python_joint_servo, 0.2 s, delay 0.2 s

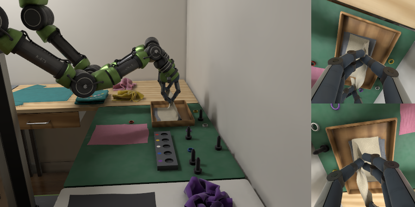R joints -26 42 70 -19 -73 -153, 710 49 110, 4 0 -100, -100 3 -4, 0, tips 0 -7 146, 12 6 147, -12 4 148. L joints -5 34 88 -11 -82 -166, 705 189 129, 2 0 -100, 98 20 2, 0, tips 0 5 147, 12 -5 147, -12 -5 148. Torso joints 554. Base. Camera 590 -1149 509, 4 94 -33, 100 -5 -2
right.servo_j([-0.460, 0.727, 1.222, -0.335, -1.281, -2.667])
right.gripper.move(0.000)
right.move_thumb(0.000, -0.007, 0.146)
right.move_index(0.012, 0.006, 0.147)
right.move_middle(-0.012, 0.004, 0.148)
left.servo_j([-0.085, 0.586, 1.539, -0.187, -1.430, -2.895])
left.gripper.move(0.000)
left.move_thumb(0.000, 0.005, 0.147)
left.move_index(0.012, -0.005, 0.147)
left.move_middle(-0.012, -0.005, 0.148)
torso.move(0.554)
base.move(0.000, 0.000, 0.000)

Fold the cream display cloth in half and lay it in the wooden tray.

right.servo_j([-0.443, 0.751, 1.157, -0.295, -1.308, -2.682])
right.move_thumb(0.000, 0.010, 0.138)
right.move_index(0.012, -0.005, 0.141)
right.move_middle(-0.012, -0.009, 0.141)
left.servo_j([-0.084, 0.603, 1.443, -0.181, -1.443, -2.895])
left.move_thumb(0.000, -0.011, 0.139)
left.move_index(0.012, 0.006, 0.142)
left.move_middle(-0.012, 0.010, 0.141)
